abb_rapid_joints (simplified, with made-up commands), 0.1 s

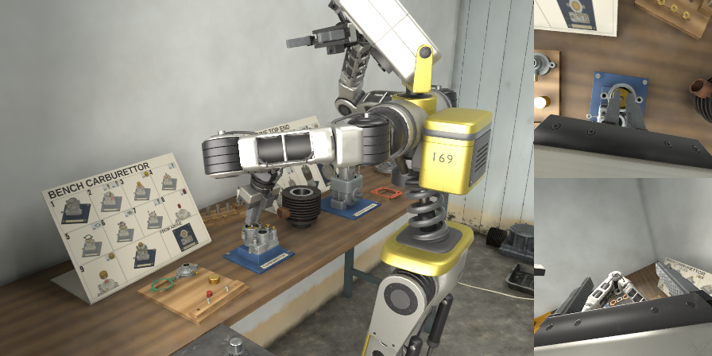R joints 83 10 -30 127 -112 72 44, 294 82 1421, 27 96 -7, 95 -27 -15, 110. L joints 87 47 -109 121 -125 66 73, 427 155 931, 36 -6 -93, -17 -99 0, 12. Torso joints 478. Base. Camera -371 1106 1482, 58 -75 -33, -79 -61 -2
T_ROB_R: MoveAbsJ [82.9,10.1,-30.0,126.9,-112.1,71.8,44.0], v10, fine, tool0;
T_ROB_R: g_MoveTo 110.0;
T_ROB_L: MoveAbsJ [86.7,47.5,-108.6,120.8,-124.8,65.6,73.4], v10, fine, tool0;
T_ROB_L: g_MoveTo 11.6;
Set_torso [477.9];
Set_base [0.0,0.0,0.0];

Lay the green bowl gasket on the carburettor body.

T_ROB_L: MoveAbsJ [87.0,47.6,-108.4,121.0,-124.4,65.9,73.3], v20, fine, tool0;
Set_base [0.1,-0.1,0.0];
